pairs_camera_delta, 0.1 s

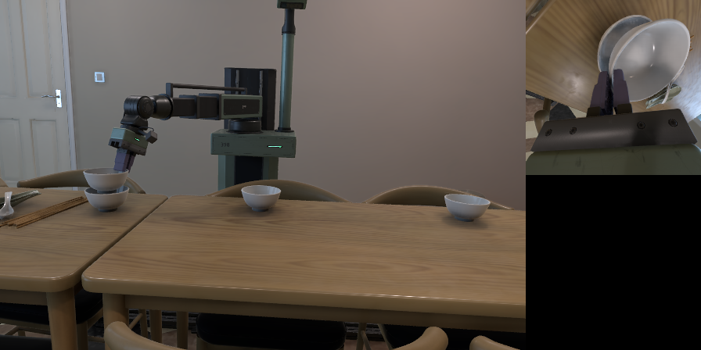R -401 -21 1094, -21 97 -14, -43 -22 -87, 6. Camera 322, 3 -98 -20

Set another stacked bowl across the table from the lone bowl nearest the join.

position x=+1 y=-26 z=-6 rotation rx=+0.3 ry=+0.0 rz=-0.2 grip=-6
